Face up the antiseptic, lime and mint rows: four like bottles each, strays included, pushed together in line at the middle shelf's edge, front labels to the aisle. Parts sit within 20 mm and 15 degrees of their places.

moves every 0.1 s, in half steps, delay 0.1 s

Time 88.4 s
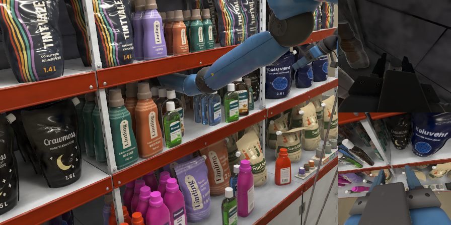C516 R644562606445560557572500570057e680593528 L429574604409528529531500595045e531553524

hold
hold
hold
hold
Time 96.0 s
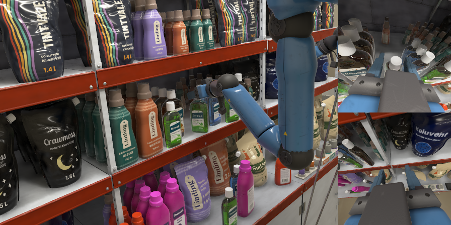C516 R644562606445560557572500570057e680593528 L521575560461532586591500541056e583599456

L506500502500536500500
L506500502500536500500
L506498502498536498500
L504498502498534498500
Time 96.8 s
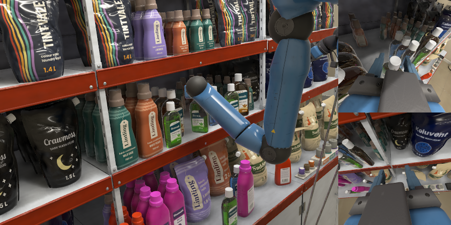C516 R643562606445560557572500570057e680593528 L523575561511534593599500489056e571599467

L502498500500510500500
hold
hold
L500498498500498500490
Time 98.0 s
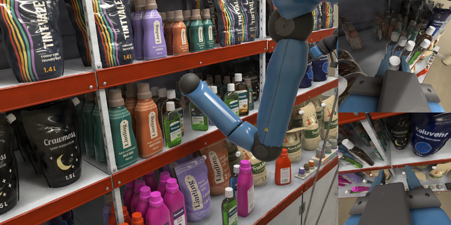C516 R643562606445560557572500570057e680593528 L524572561518535592598500481030e566598470

hold
hold
L496494504502490500500
L492490510502480500500
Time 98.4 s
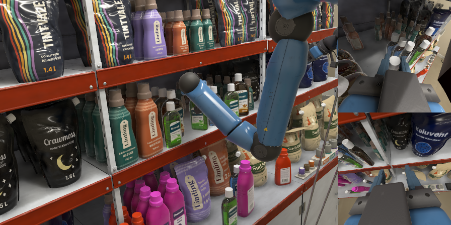C516 R643562606445560557572500570057e680593528 L524571561518535592598500481030e566598470

L488492514500472500500
L486494516500468500500
L483496517500466500500
L481498517500464500500
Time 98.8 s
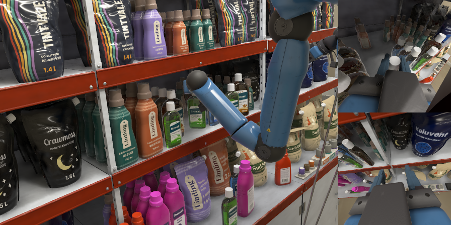C516 R643562606445560557572500570057e680593528 L521570564500534594600500500030e570598469

L482498515502464500500
L482498515502466502500
L484498515500466500500
L484498515500466500500
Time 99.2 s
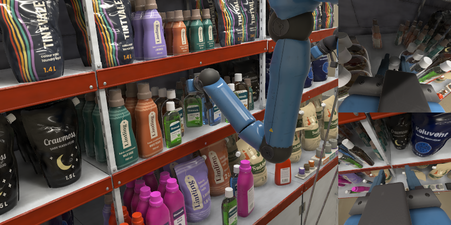C516 R643562606445560557572500570057e680593528 L516570568474534591596500527030e573599468

L484498515500466500500
L484498515500466500500
L484498515500464500500
L484498514500464500500
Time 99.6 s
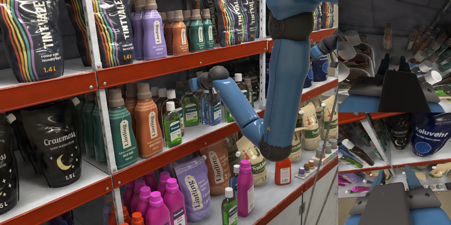C516 R643562606445560557572500570057e680593528 L513570572452534581586500551030e574599470

L484496514500466500500
L482496513500466500500
L484500514500466500500
L486504514500466502500
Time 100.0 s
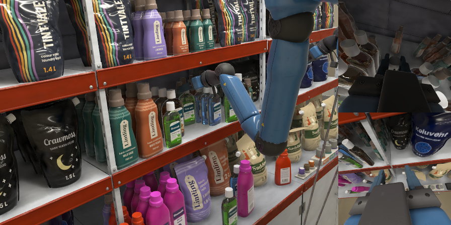C516 R643562606445560557572500570057e680593528 L509570576432535565569500573030e573597478

L488508510500474502500
L492510506500482500500
L496514500
L500518498500498500526
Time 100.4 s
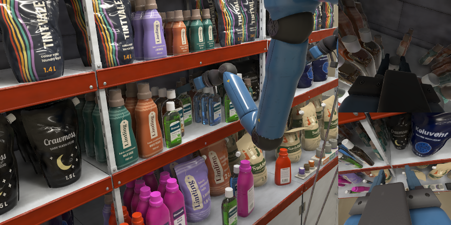C516 R643562606445560557572500570057e680593528 L506572578420534549553500585030e572596485

L500512498
hold
hold
hold
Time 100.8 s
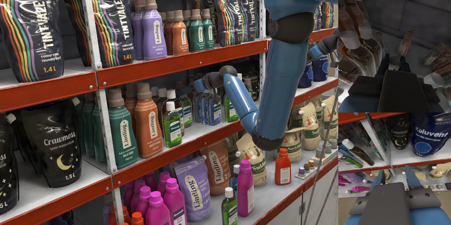C516 R644562606445560557572500570057e680593528 L506575578420534549552500586030e573596484

hold
hold
L502500498
hold
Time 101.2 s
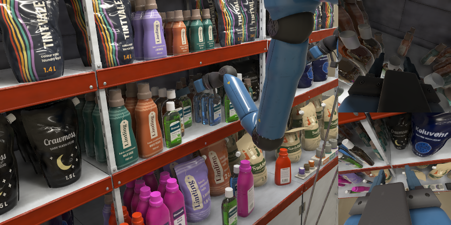C516 R643562606445560557572500570057e680593528 L506575578420534549552500586056e573596484

hold
hold
hold
hold
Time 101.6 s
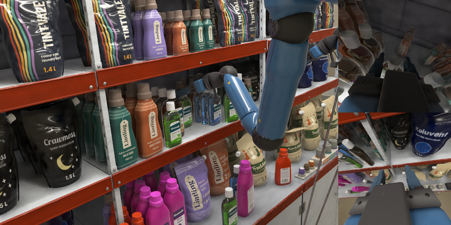C516 R644562606445560557572500570057e680593528 L506575578420534549552500585056e573596484

L498500500
hold
hold
hold
L512498492
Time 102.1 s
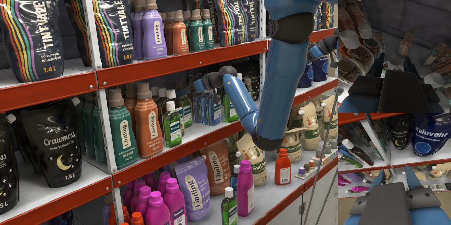C516 R644562606445560557572500570057e680593528 L506575578420534549552500585056e573596484

L526498485
L541498477
L551496470
L561496466500508498500
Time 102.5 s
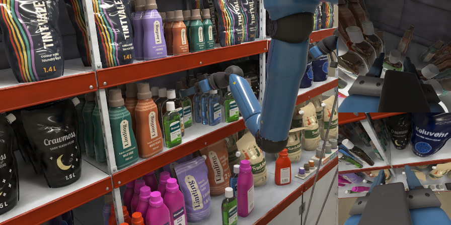C516 R643562606445560557572500570057e680593528 L512575574420534549552500585056e575597481

L571498466498518496500
L581498464496522494500
L589498467496524494500
L595498485496526494500
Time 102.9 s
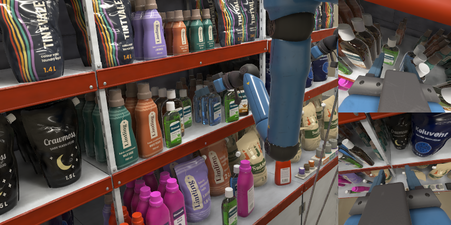C516 R644562606445560557572500570057e680593528 L529574566428538558563500578056e578599470

L598500505494526494500
L599502523494526496500
L597502535494524496500
L591502537494522496500
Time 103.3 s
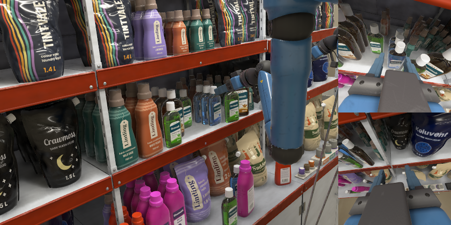C516 R644562606445560557572500570057e680593528 L551574568442542569577500564056e580599465

L583502533494520496500
L561500522496516496500
L540500513498510498500
L520500507498506498500
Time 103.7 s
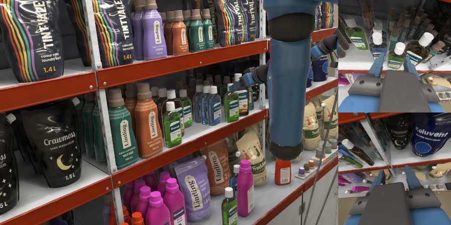C516 R644562606445560557572500570057e680593528 L567574574452546575584500554056e582599470

L508500502
hold
hold
hold
L492500516
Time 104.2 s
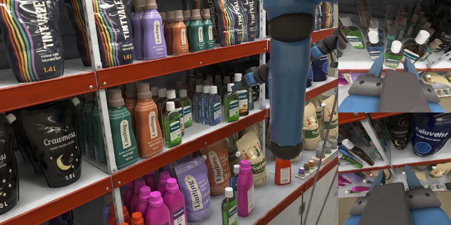C516 R643562606445560557572500570057e680593528 L569574574454547575585500552056e582599471

L481502533
L473502547
L468502551500502502464
L475502541
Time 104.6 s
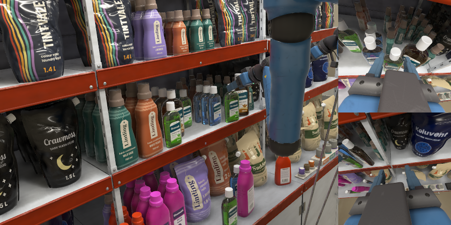C516 R644562606445560557572500570057e680593528 L564575583454547575585500552056e582598476

L483500525
L494498512
hold
hold
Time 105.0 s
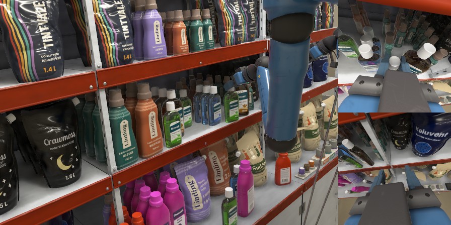C516 R643562606445560557572500570057e680593528 L561575588454547575586501552031e582597481

L500498498502500500490
L500498498502500500490
hold
L500494500
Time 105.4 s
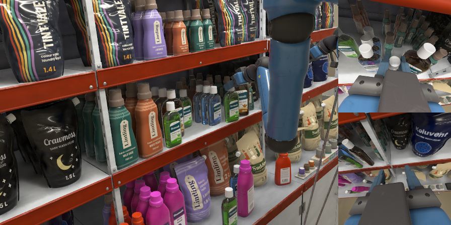C516 R644562606445560557572500570057e680593528 L561575588454546576586500552030e582597480

L500488500
L502484500
L502484498
L500488498
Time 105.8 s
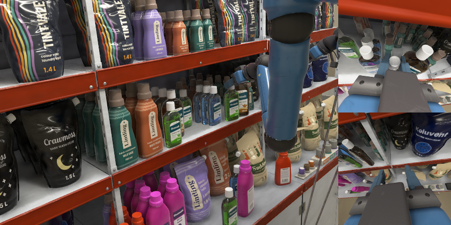C516 R643562606445560557572500570057e680593528 L561573588454546576586500552030e582597482

hold
hold
hold
L498490484500496500500
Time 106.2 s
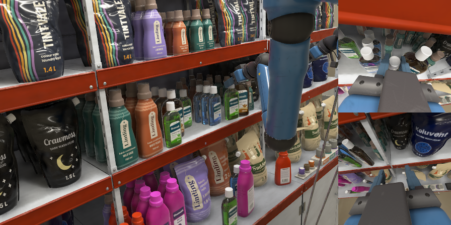C516 R643562606445560557572500570057e680593528 L561572588454546576586500552030e582597482

L493482466498490498500
L472482449498486498500
L448486436500484500500
L430492428500486502500
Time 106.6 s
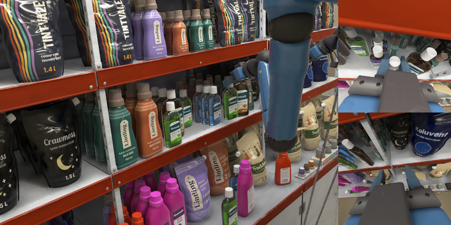C516 R644562606445560557572500570057e680593528 L556569579449548572581500558030e582597481

L420498428500490500500
L412504433500490500500
L410506445500492500500
L413506475500494502500
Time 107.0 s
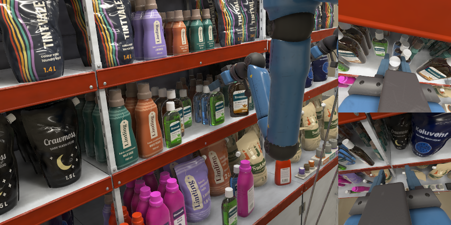C516 R643562606445560557572500570057e680593528 L538570564443548567577500564030e579599471

L416506503500494502500
L421504530
L429504546500496500500
L447506540
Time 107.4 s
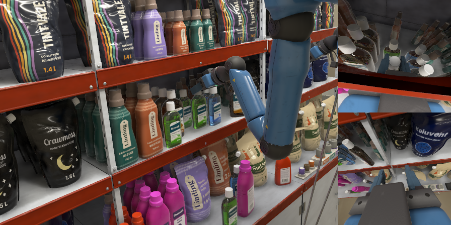C516 R644562606445560557572500570057e680593528 L519571566441548565574500567030e575598472

L469508525
L488512512
L500516502502500500526
L504510498
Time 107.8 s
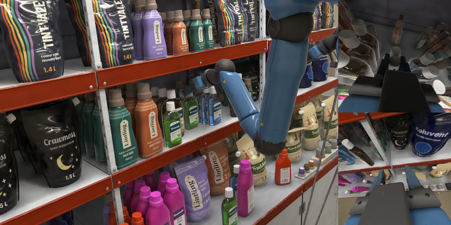C516 R643562606445560557572500570057e680593528 L513574572440548565574500568030e572597478

hold
hold
hold
hold
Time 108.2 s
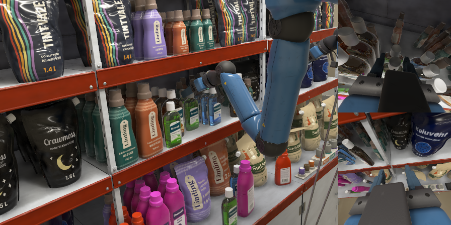C516 R644562606445560557572500570057e680593528 L513575571440547565574500568056e573598476

hold
hold
L510498488
L521498477498500502500
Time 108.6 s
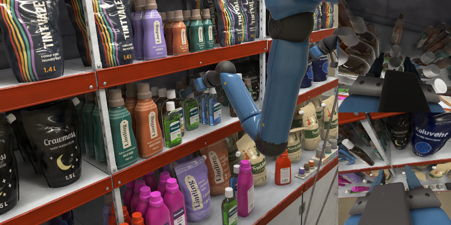C516 R643562606445560557572500570057e680593528 L513575571440547565574499568056e573598476

L529498467
L531498461500502500500
L521502461498510498500
L507508458496520496500
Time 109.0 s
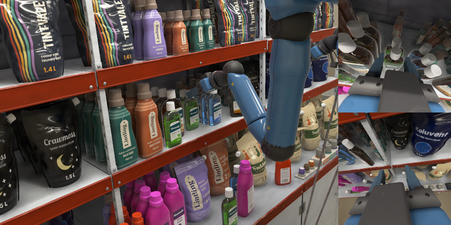C516 R644562606445560557572500570057e680593528 L520575564441547566575500566056e576599470

L497512454494528496500
L491512452492532496500
L490510450492532494500
L490508446492532494500
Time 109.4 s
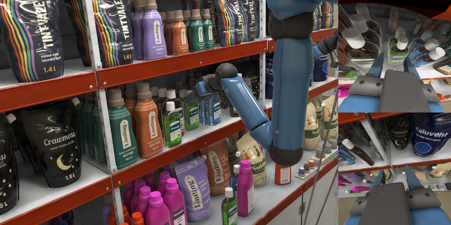C516 R643562606445560557572500570057e680593528 L519577553458553574587501549056e579599462

L488506440490532496500
L486502432492532498500
L482498419494528498500
L477494411496520500500
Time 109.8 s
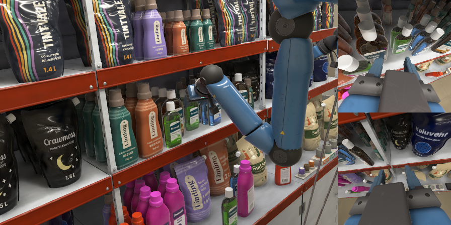C516 R644562606444560557572500570057e680593528 L516578539479558579597500526056e578599462

L471492417500508500500
L462492427504496500500
L452490438506484502500
L446488450506476502500
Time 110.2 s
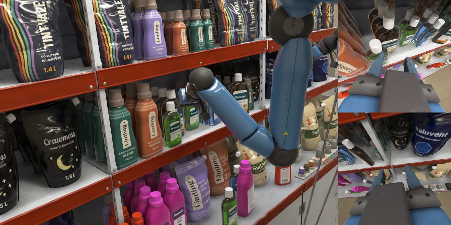C516 R643562606445560557572500570057e680593528 L508576521481556580597501522056e575599462

L453490467506480500500
L469494481504486500500
L482498491
L492500498500496500500
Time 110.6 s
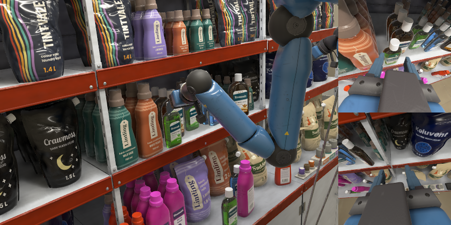C516 R643562606445560557572500570057e680593528 L500575514471553579594500535056e574599461

hold
hold
L494500510
L487502524500498500500
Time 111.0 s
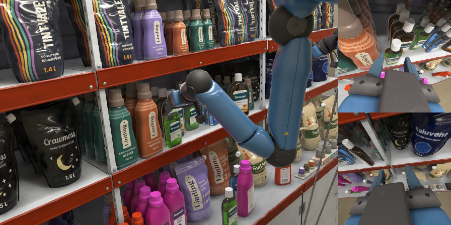C516 R644562606445560557572500570057e680593528 L499575514470553579593500536056e574599461

L483502537
L479502545
L479500543
L485500538500500500464
